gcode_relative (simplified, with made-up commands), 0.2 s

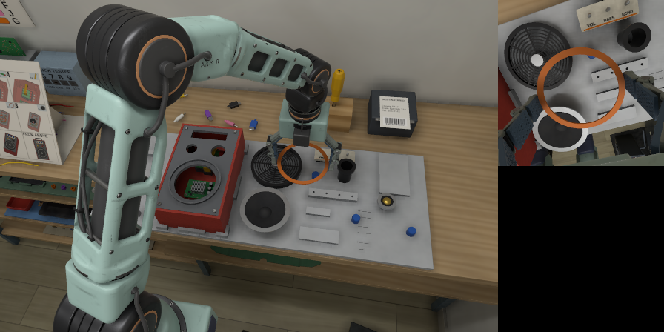R 469 -235 126, 1 -1 -100, -4 -100 1, 121. Base. Camera -47 -259 862, 55 17 -82, 17 -98 -9

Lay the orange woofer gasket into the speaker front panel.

G91 G1 X-12.3 Y45.5 Z1.6 A0.0 B0.0 C0.0 S117.2
